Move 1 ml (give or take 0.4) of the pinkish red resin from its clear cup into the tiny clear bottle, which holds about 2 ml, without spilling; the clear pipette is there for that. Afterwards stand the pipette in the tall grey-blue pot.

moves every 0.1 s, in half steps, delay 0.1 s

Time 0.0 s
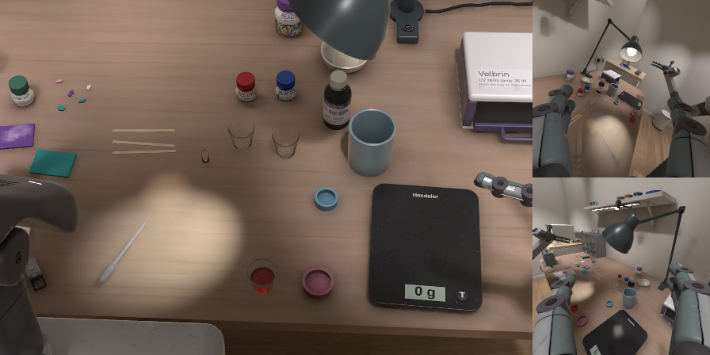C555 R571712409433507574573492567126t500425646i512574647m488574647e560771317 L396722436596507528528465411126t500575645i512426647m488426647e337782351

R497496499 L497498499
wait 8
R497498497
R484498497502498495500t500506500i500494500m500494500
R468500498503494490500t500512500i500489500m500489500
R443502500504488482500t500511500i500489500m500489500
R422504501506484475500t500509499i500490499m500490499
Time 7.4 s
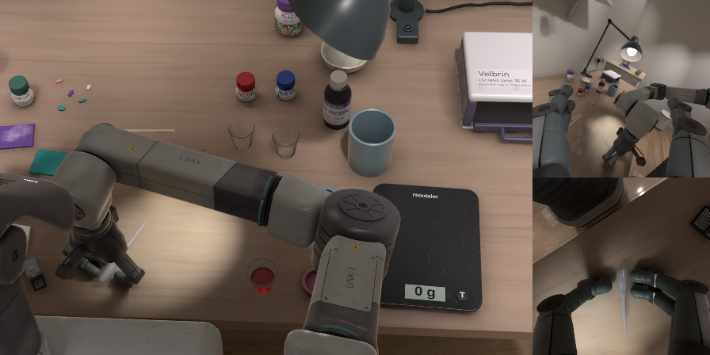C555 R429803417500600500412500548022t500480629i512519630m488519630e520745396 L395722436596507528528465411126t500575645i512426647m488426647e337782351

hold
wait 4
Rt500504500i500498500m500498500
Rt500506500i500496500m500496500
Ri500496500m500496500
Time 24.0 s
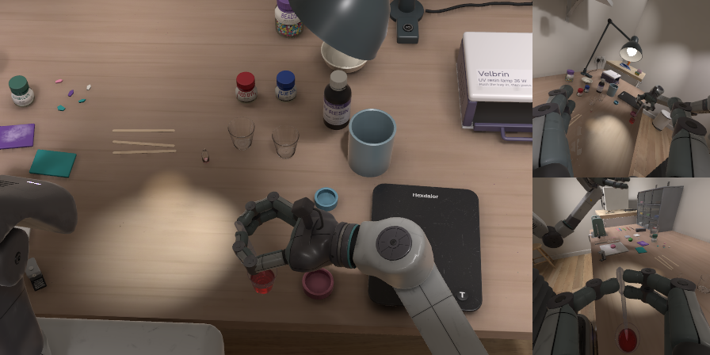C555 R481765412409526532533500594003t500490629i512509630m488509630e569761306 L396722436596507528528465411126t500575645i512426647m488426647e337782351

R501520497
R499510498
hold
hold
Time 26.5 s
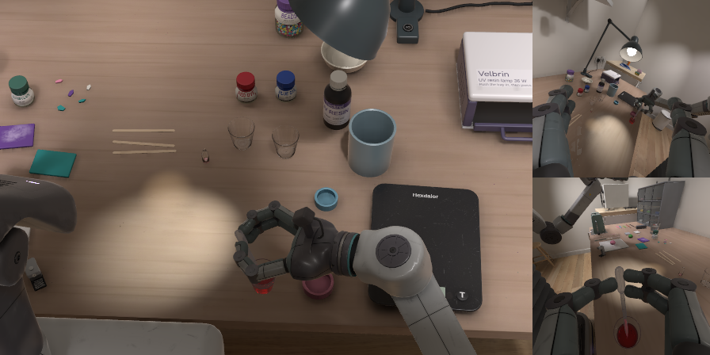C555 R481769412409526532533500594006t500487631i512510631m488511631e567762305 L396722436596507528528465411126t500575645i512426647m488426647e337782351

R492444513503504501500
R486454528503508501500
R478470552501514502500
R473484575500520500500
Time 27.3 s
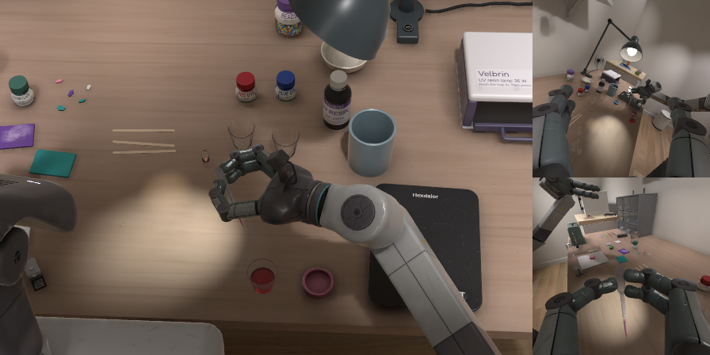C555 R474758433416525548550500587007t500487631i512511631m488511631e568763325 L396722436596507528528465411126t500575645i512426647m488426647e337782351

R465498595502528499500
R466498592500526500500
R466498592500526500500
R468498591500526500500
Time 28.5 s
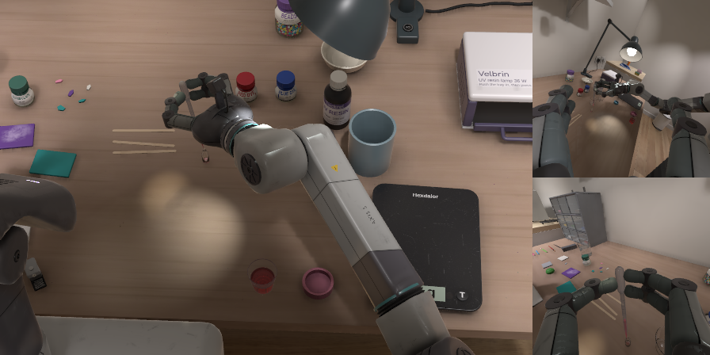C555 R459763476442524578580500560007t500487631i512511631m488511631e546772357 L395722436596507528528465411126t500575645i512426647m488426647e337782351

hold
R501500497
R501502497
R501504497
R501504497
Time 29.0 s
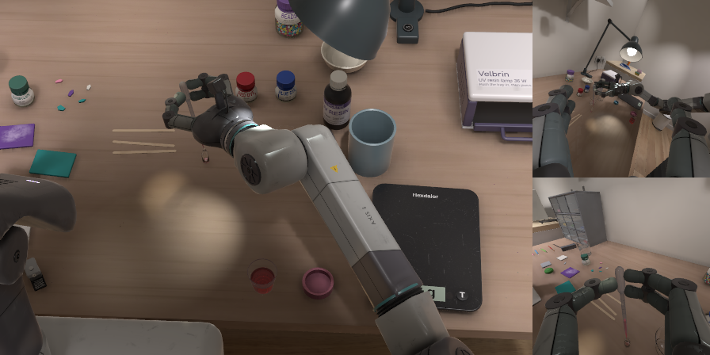C555 R459764476442524578580500560007t500487631i512511631m488511631e546772356 L395722436596507528528465411126t500575645i512426647m488426647e337782351

R501506497
R501506497
R501506497
hold
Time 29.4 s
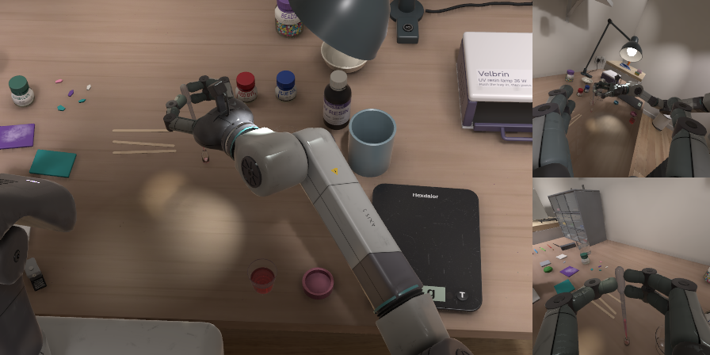C555 R459765476442524578580500560007t500487631i512511631m488511631e546773356 L395722436596507528528465411126t500575645i512426647m488426647e337782351

hold
hold
R499498498t500504497i500497499m500497498
Rt500507496i500495498m500494497
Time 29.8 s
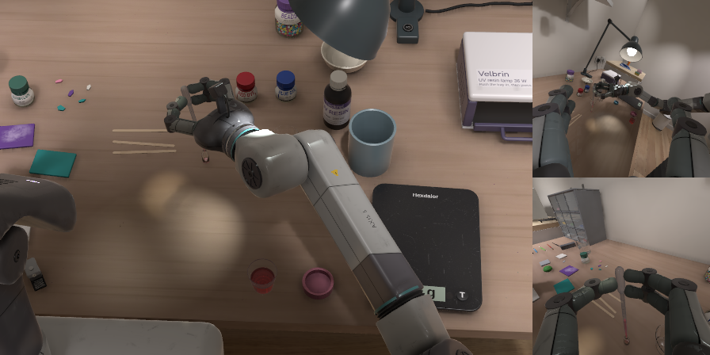C555 R459766476442524578580500560007t500487631i512511631m488511631e547773356 L395722436596507528528465411126t500575645i512426647m488426647e337782351

Rt500510493i500493496m500492495
R499496498t500509494
Rt500508495i500494497m500493496
hold
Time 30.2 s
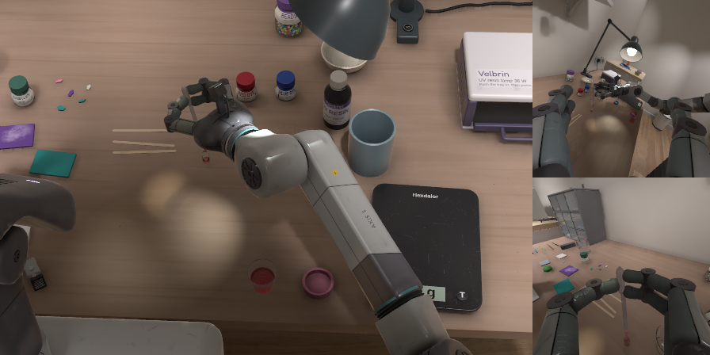C555 R459766476442524578580500560003t500490629i512509630m488509630e546773356 L395722436596507528528465411126t500575645i512426647m488426647e337782351

hold
R499494498
R499492498
R501484496
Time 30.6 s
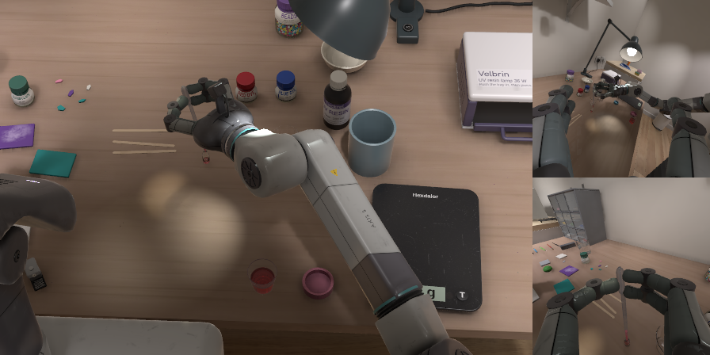C555 R459766476442524578580500560003t500490629i512509630m488509630e546773356 L395722436596507528528465411126t500575645i512426647m488426647e337782351

R505478490502498499500
R512468473502494499500
R518462454500488500500
R525466432500482500500
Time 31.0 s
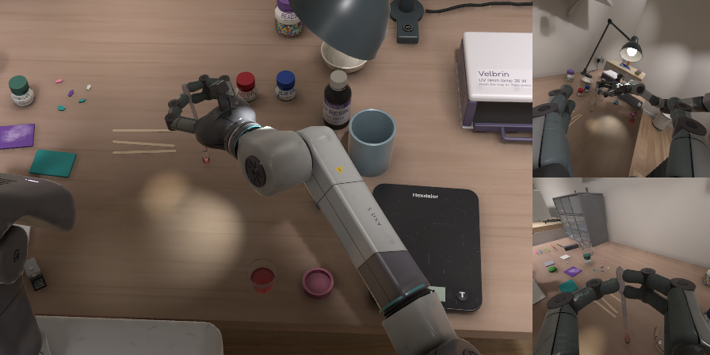C555 R460761473440524576578499562003t500490629i512509630m488509630e549771355 L395722436596507528528465411126t500575645i512426647m488426647e337782351

R530476416500478500500e562470451
R533488406500474500500e559474438
R533494404500474500500e550478430
R533496406500474500500e541482427
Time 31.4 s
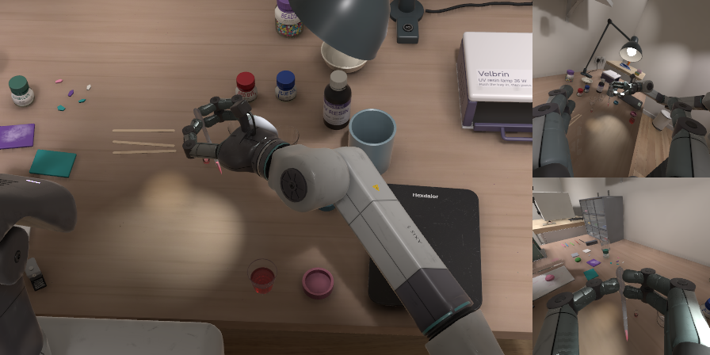C555 R466758456429525565567499574003t500490629i512509630m488509630e562765346 L396722435596507528528465411126t500575645i512426647m488426647e337782351

R535496404500472500500
R534498402500472500500
R534498402500474500500
R533496404500474500500
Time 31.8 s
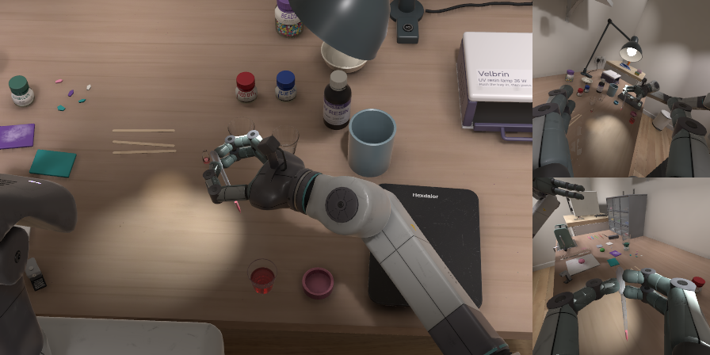C555 R473757435418525551552499585003t500490629i512509630m488509630e570761329 L396722436596507528528465411126t500575645i512426647m488426647e337782351

R532498407500474500500
R528504416500476500500
R525514430500480500500
R517528456500488500500
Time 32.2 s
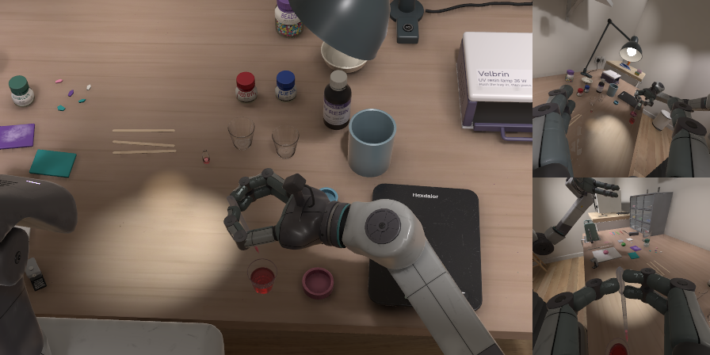C555 R479758417410526536537499593003t500490629i512509630m488509630e573757314 L396722435596507528528465411126t500575645i512426647m488426647e337782351

R511540477500494500500e474528473
R506544492e464542483
R502544495t500507496i500493496e469536489
R501534497
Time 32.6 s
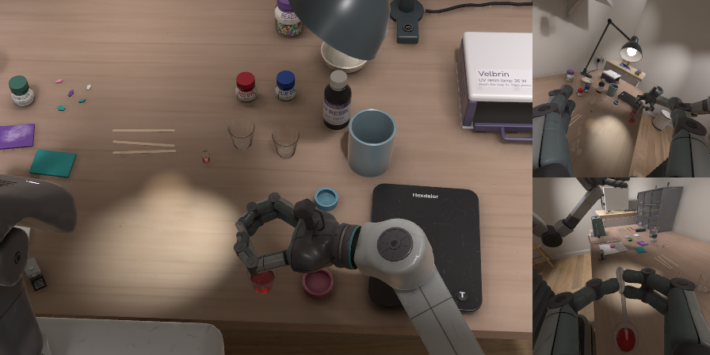C555 R481766413409525532533499594003t500490629i512509630m488509630e568761306 L396722436596507528528465411126t500575645i512426647m488426647e337782351

R499522498
hold
hold
R501498497
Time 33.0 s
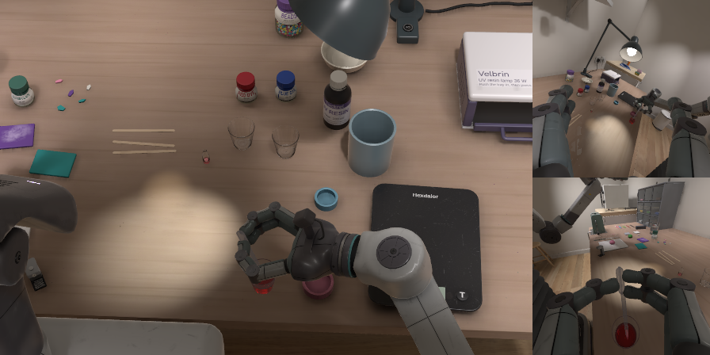C555 R481771413409526532533499594003t500490629i512509630m488509630e566764305 L396722436596507528528465411126t500575645i512426647m488426647e337782351

hold
Rt500506497i500495497m500494497
Rt500504499i500496498m500495498
Rt500503499i500497498m500496498
Rt500502499i500498499m500497498
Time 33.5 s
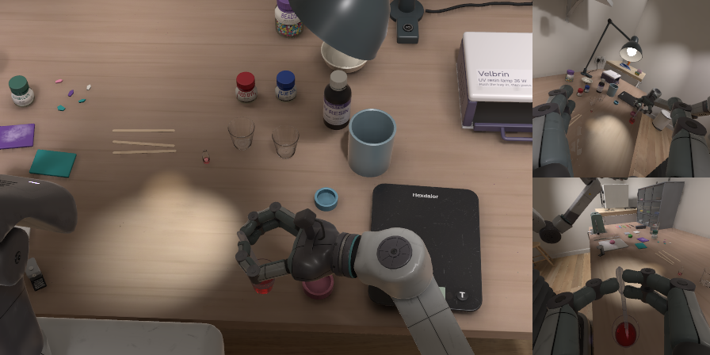C555 R482771413409526532533499594003t500489630i512509630m488509630e566764305 L396722436596507528528465411126t500575645i512426647m488426647e337782351

Rt500502499
Rt500502499i500498499m500498499
Rt500502499i500499499
hold
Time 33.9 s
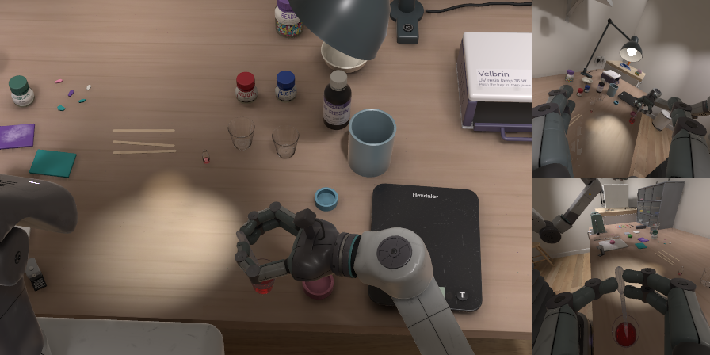C555 R482771413409526532533499594005t500488631i512509630m488510631e566764305 L396722436596507528528465411126t500575645i512426647m488426647e337782351

Rt500502499m500498499
hold
hold
hold
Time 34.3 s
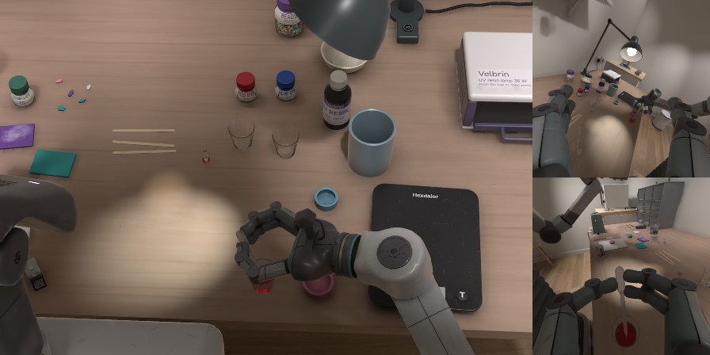C555 R482771413409526532533499594006t500487631i512510630m488510631e566764305 L396722436596507528528465411126t500575645i512426647m488426647e337782351

Ri500499500
hold
hold
Rm500499499
hold
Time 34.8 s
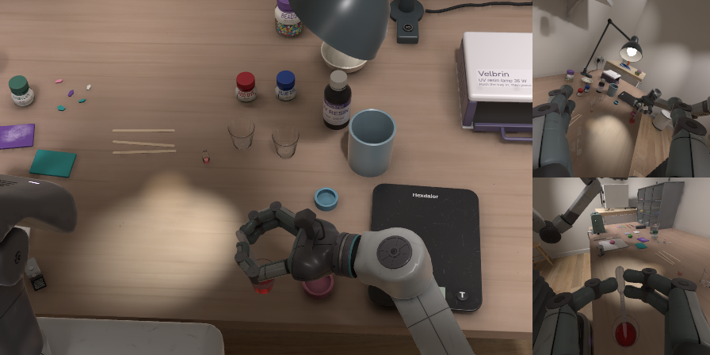C555 R482771413409526532533499594006t500487631i512510631m488510631e566764305 L396722436596507528528465411126t500575645i512426647m488426647e337782351

hold
R497488499
R497476499
R497460499
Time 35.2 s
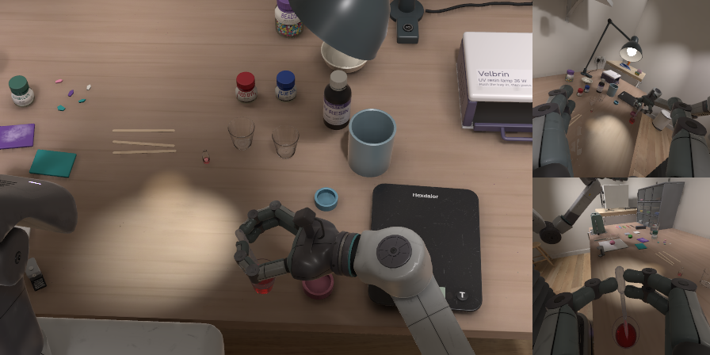C555 R481770413409526532533500594006t500487631i512510631m488511631e566764305 L396722436596507528528465411126t500575645i512426647m488426647e337782351

R496448499498500501500
R491444511498502501500
R486454528500508500500
R478470554500514500500
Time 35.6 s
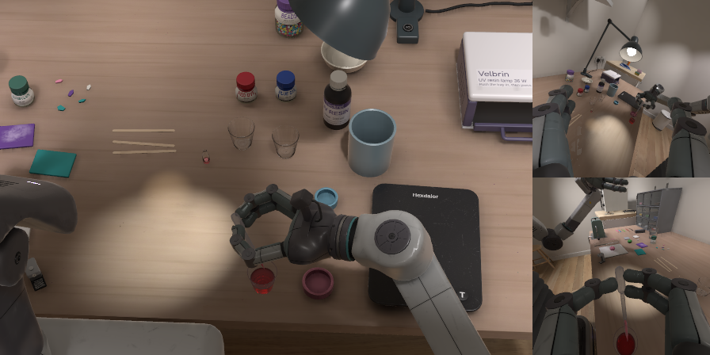C555 R480760415409526533534500594006t500487631i512510631m488511631e569761309 L396722435596507528528465411126t500575645i512426647m488426647e337782351

R472486573501520502500
R470494586503524501500
R468496591503528501500
R466496592500528500500
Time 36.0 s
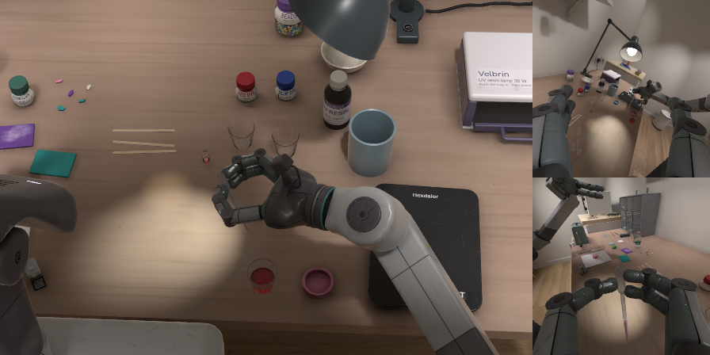C555 R475758431415525546548500588006t500487631i512510631m488511631e569763321 L396722436596507528528465411126t500575645i512426647m488426647e337782351

R466498592500526500500
R467498594500526500500
R466498592500528500500
R466498592502528499500
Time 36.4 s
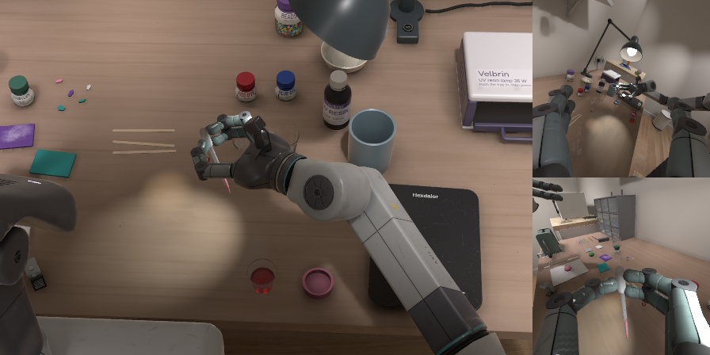C555 R468758451425525561563500578006t500487631i512510631m488511631e564765338 L396722436596507528528465411126t500575645i512426647m488426647e337782351

R467500588502526499500e442524571
R470504580501522502500
R476510565500520500500
R483518548500516500500
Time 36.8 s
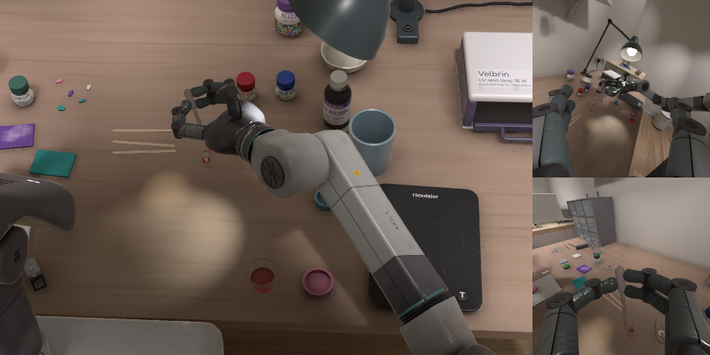C555 R461758469436524573575500566006t500487631i512511631m488511631e554769352 L395722436596507528528465411126t500575645i512426647m488426647e337782351

R489520531500510500500
R494520519500506500500
R498512511500504500500
hold
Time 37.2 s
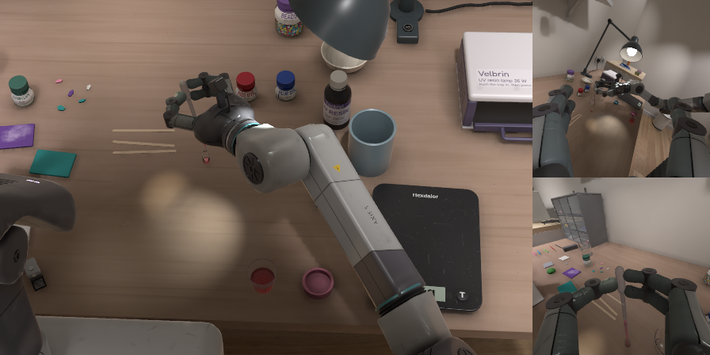C555 R459763476441524577580500561006t500487631i512510631m488511631e547772356 L395722436596507528528465411126t500575645i512426647m488426647e337782351

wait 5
R501498497
hold
hold
hold
R500498500
R498500501
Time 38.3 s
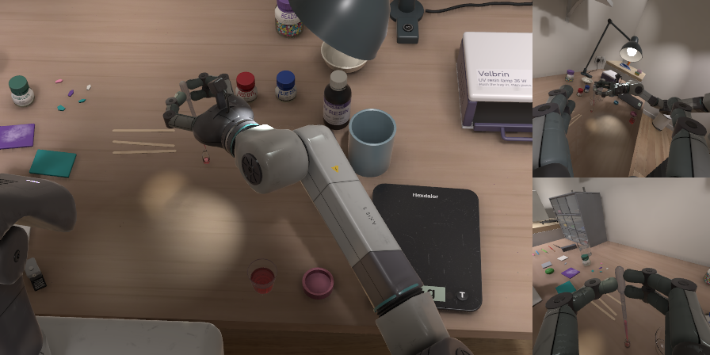C555 R459763476441524577580500560006t500487631i512510631m488511631e546772356 L395722436596507528528465411126t500575645i512426647m488426647e337782351

R498502501
R498504501
R499504498
R499504498
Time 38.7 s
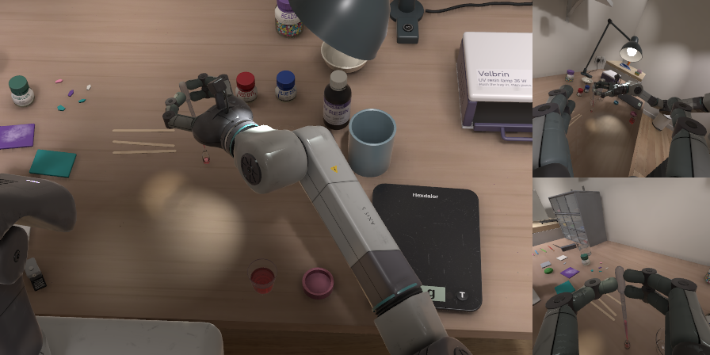C555 R459765477441524577580500560006t500487631i512510631m488511631e546773357 L395722436596507528528465411126t500575645i512426647m488426647e337782351

R501504497
R501504497
R501504496
hold
